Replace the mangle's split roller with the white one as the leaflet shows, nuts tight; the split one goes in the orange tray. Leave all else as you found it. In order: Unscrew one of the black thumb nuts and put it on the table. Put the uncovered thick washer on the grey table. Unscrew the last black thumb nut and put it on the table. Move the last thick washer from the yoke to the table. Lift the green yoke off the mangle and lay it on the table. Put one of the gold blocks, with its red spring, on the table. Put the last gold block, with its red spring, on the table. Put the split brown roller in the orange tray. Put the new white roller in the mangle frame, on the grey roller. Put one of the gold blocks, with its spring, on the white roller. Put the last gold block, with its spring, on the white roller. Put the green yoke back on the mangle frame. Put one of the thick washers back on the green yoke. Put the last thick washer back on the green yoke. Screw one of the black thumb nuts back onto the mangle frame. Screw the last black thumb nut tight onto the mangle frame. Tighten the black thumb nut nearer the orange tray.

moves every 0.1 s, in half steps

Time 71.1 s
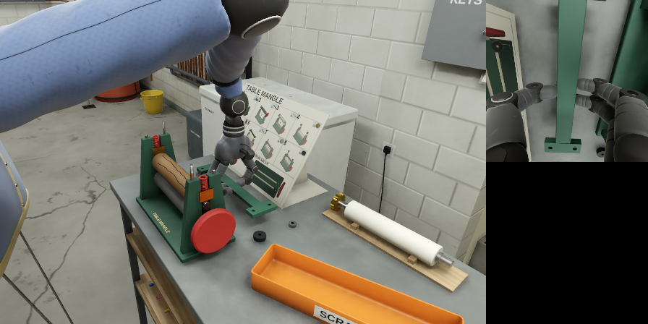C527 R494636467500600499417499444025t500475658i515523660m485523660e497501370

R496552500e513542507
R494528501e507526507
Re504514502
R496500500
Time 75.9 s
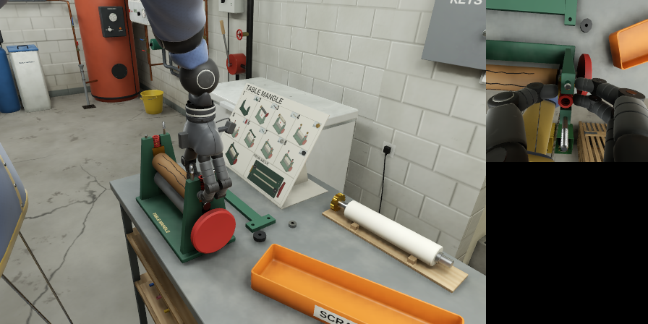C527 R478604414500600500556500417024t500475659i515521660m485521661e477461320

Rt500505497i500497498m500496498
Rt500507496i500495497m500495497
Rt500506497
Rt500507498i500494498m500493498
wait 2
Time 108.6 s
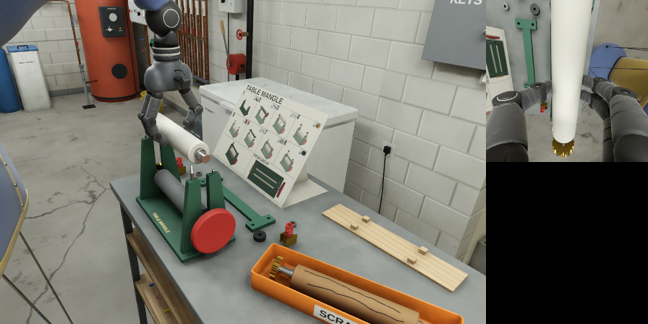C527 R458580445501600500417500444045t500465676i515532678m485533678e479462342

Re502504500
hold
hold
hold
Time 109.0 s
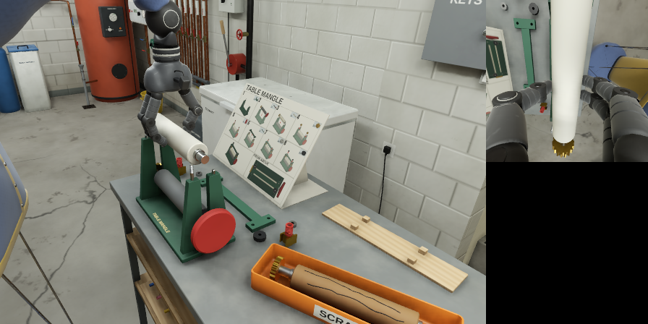C527 R457581445500600500417500444045t500465676i515532678m485533678e479462342

hold
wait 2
R498494502
hold
hold
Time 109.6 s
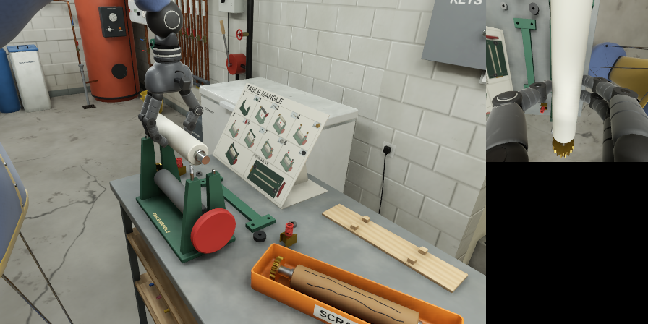C527 R458581445500600500417500444045t500465676i515532678m485533678e479462342

hold
R496524500
R496558500
R496584502e535550527
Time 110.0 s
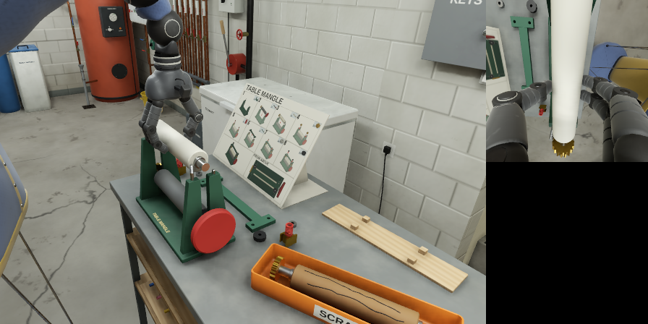C527 R457587445500600500417500444045t500465676i515532678m485533678e482466344

R496588502e533550529
R496582500e531550525
R496568500e526546519
R496546500e519534512
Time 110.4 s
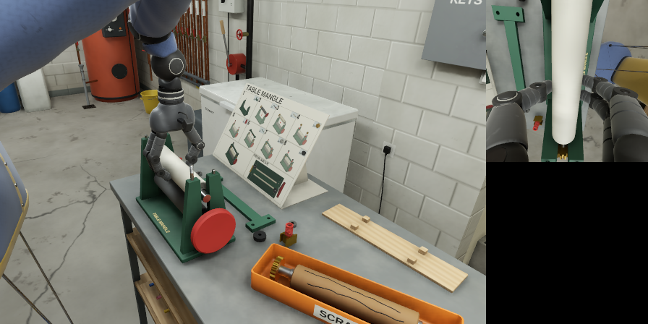C527 R458606445500600500417500445045t500465676i515532678m485533678e488476350

R496526500e511522507
R496506500e504510500
Re502504498
hold
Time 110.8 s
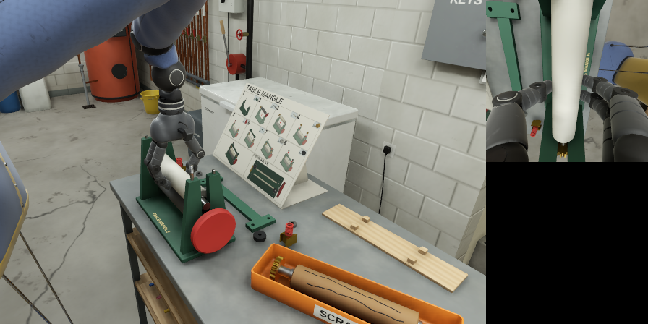C527 R458611445500600500417500445045t500465676i515532678m485532678e490479352

hold
R496498500t500527491i500479494m500481494
Rt500520496i500484498m500489498
Rt500495506i500505504m500506504
Rt500463506i500541505m500538506
Rt500447500i500543503m500543504
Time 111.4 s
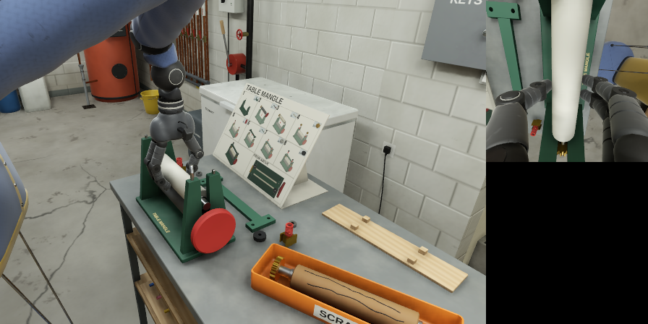C527 R458610445500600500417500445051t500462680i515535681m485536680e490479352

Rt500454495i500543497m500543497
R498498502t500477495i500527494m500528494
Rt500491497
hold
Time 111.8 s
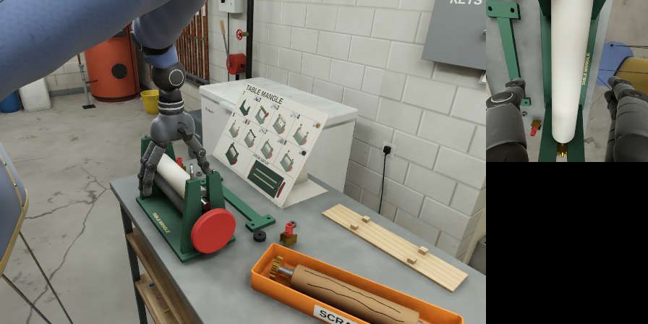C527 R458611445500600500417500444152t500410678i515588679m485588679e490479352

R498492502t500502499i500498499m500498499
R498468502t500511499i500489499m500489499
R498436502500504500500t500511499e480464478
R495406511500518500500t500511499i500490499m500490499e469446475
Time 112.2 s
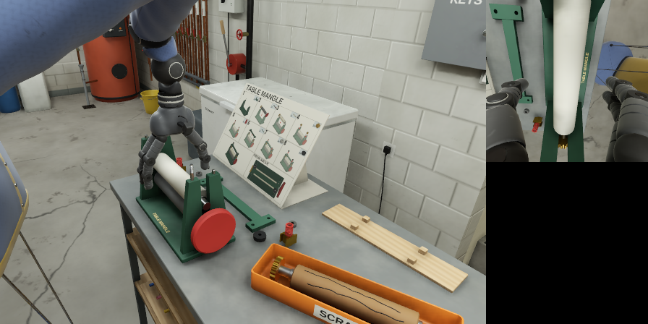C527 R458604445500600500416500445138t500419677i515579678m485580678e488475350

R492388523500534500500t500508500i500489500m500489500e464444484
R490392545500544500500t500507500i500488500m500488500
R489412567498548500500t500506500i500488500m500488500
R485442592498550500500t500506500i500488500m500488500
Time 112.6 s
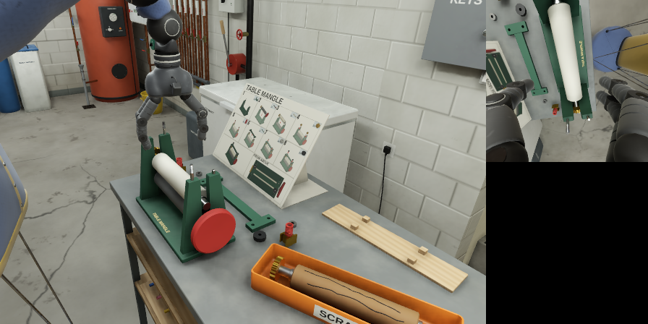C527 R456583453500600501404500471116t500428677i515566678m485567678e481465351

R481466612498554500500t500506500i500488500m500488500e480496599
R478492621498558500500t500507500i500488500m500488500e483510614
R476510625500560498500t500509500i500488500m500488500e488526620
R476530623502560498500t500509500i500488496m500488496e494544619
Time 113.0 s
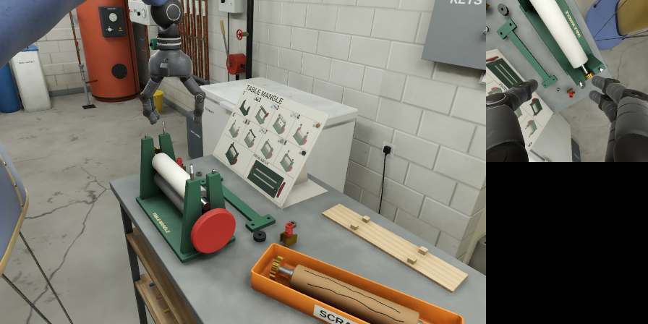C527 R453580477500600499401500512093t500436677i515552678m485552678e477466374

R480548617502560500500t500510500i500488490m500488491e496556615
R481568606502560500500t500509500i500487484m500487484e499568609
R483586592502560498500t500509500i500489486m500488486e504580598
R485602574502556498500t500511493i500491491m500491491e510590583
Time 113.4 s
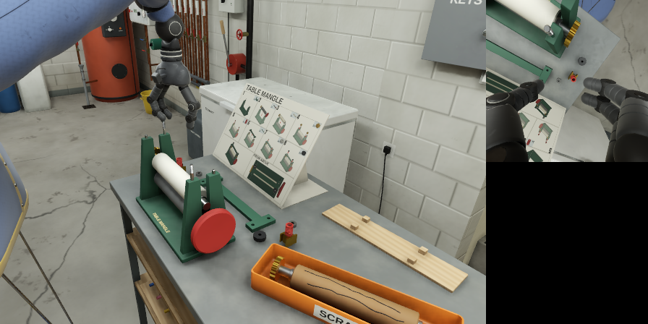C527 R449593500500600499415500553064t500448677i515535663m485535663e476479398

R490612555502554498500t500512489i500497497m500497497e517594567
R492616537502548498500t500512485i500497499m500497499e521594550
R494610521504540498500t500512488i500498500e522588536
R495590509504528500500t500508497m500497499e520572520
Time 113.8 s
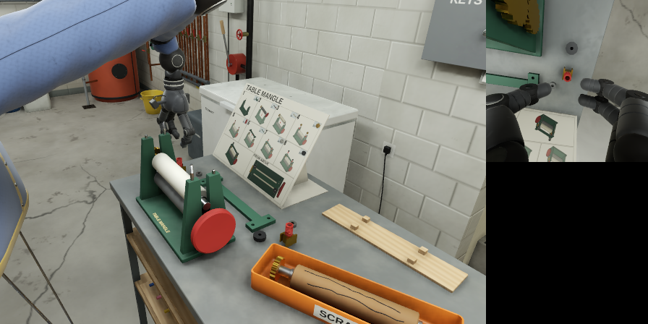C527 R448617509500600499439501579044t500464662i515530660m485530660e478497410

R496564502502518500500t500506502i500493498m500492498
R498536498t500497501i500500501m500500501
R500516498t500499497i500501501m500502501
Rt500503495i500501500m500502500
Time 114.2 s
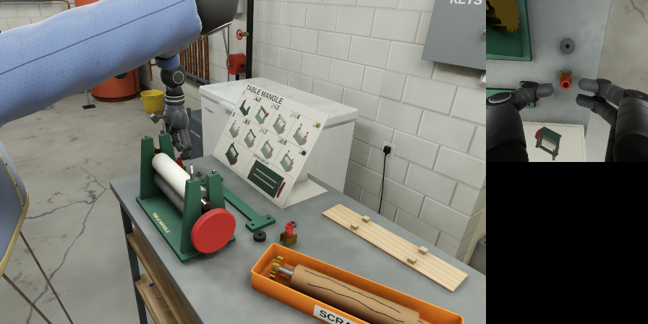C527 R448626509500600500445500584039t500466661i515528660m485528660e480504412

Rt500503497i500501500m500502500
Ri500501500
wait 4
R498498498
hold
hold
hold
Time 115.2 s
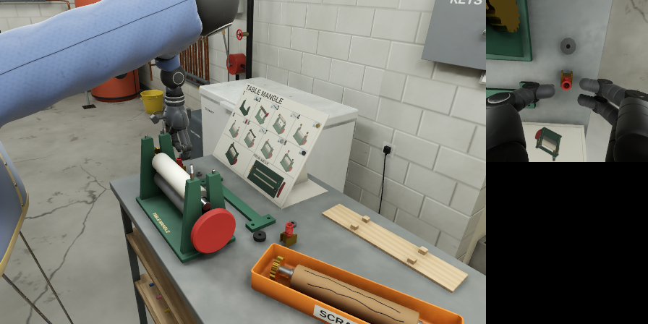C527 R448626509500600500445500584037t500469658i515529660m485529660e480504412

R498522498500502500500
R498546498
R498556498
R500548500
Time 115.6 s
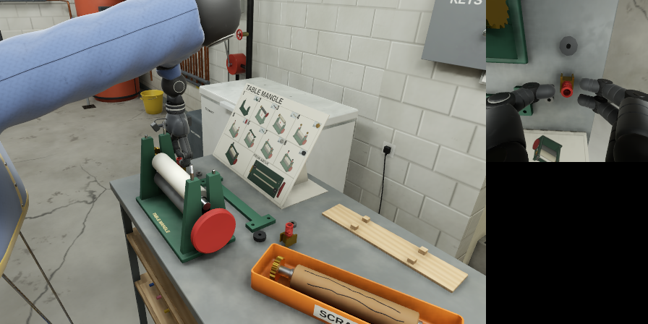C527 R448634509500600500446500584037t500469658i515529660m485529660e482510413

R498536498
R498522500
R496508498
hold
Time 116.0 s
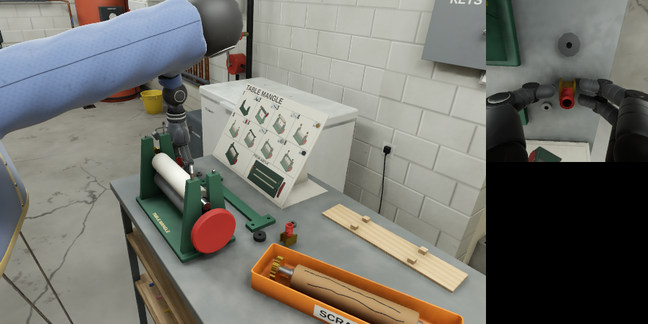C527 R448640509500600500446500584037t500469658i515529660m485529660e482514414

R498498500
hold
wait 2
Rt500505500i500495500m500495500
hold
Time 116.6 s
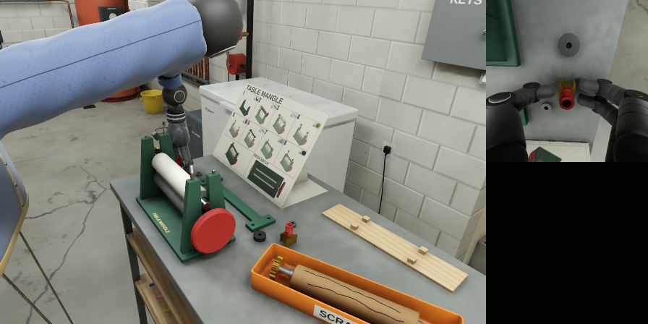C527 R448640509500600500446500584036t500470658i515529660m485529660e482514414

Ri500495500m500495500
Rt500503500i500495500m500495500
Ri500495500m500495500
Rt500502500i500495500m500495500
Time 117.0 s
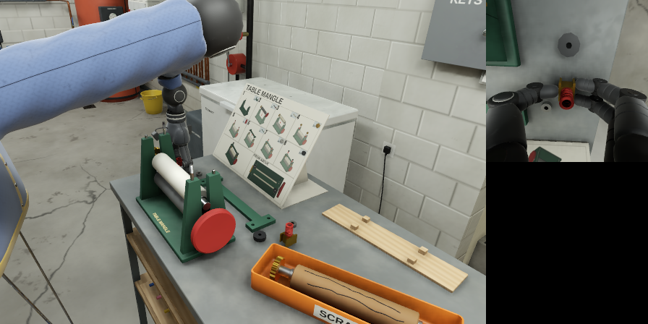C527 R448640509500600500446500584024t500475658i515522660m485522660e482514414

Rt500499500i500499500m500499500
Rt500501499i500499499m500499499
Rt500504498i500497498m500497498
Rt500507497i500495498m500495498
Rt500506497i500495498m500495498
Rt500507498i500494498m500494498
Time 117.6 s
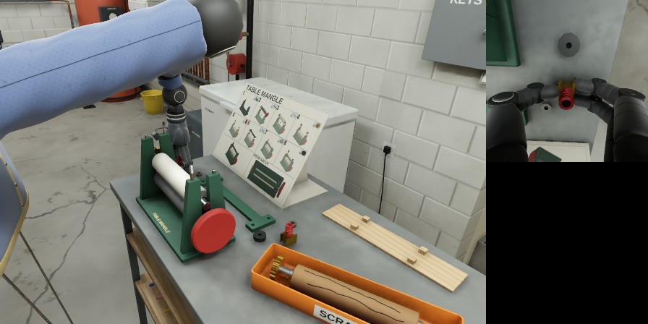C527 R448640509500600500446500584022t500476658i515520660m485520660e482514414

Ri500494498
Rm500494498
hold
R498490498e500494498
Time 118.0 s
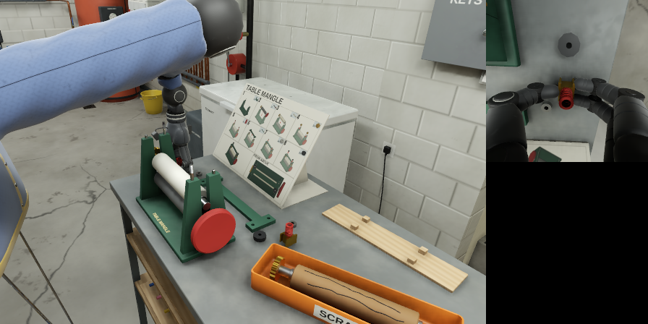C527 R448640509500600500446500584021t500477658i515520660m485520660e482514414

R498478498e498484496
R498454498e497470490
R498426498e494456484
R498396496e492438477
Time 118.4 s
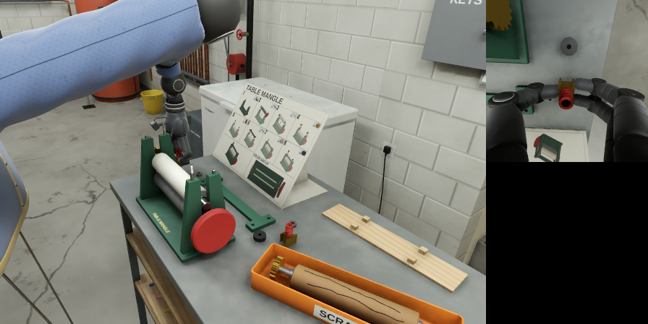C527 R448631508500600500446500584021t500476658i515520660m485520660e481507412

R497374490e489428471
R496364484500498500500e488420463
R494362477e486418457
R490368463e487422451
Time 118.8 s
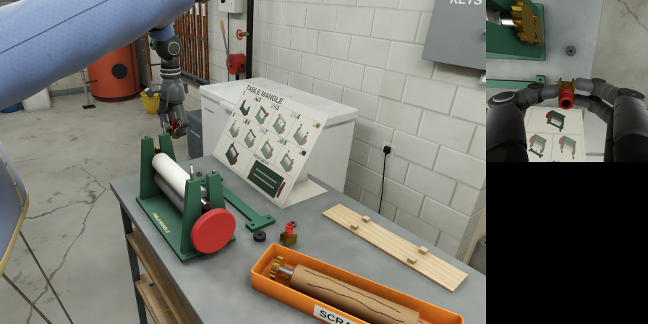C527 R447601504501600501445500584021t500476658i515520660m485520660e479490404

R487372451e490426441
R483384433498498500500
R480404418
R478430406e497438414
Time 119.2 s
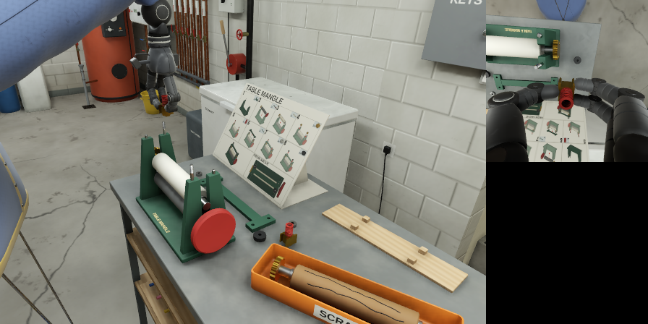C527 R443579490501600501444499583021t500476658i515520660m485520660e478476389

R476456398e478416404
R477488408e478428418
R481520434e499476452
R491546467e519516486
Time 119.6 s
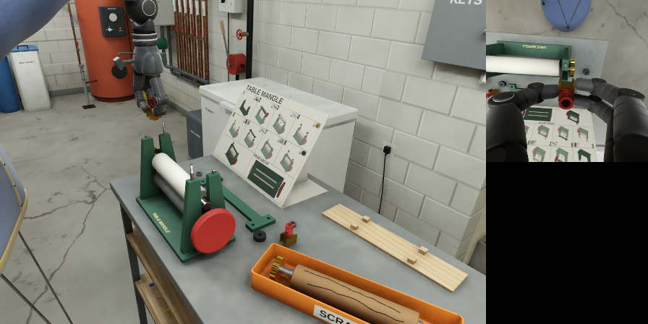C527 R439577474501600501444500583021t500476658i515520660m485520660e475463373

R497560490e525534506
R498548500
R496526500
hold
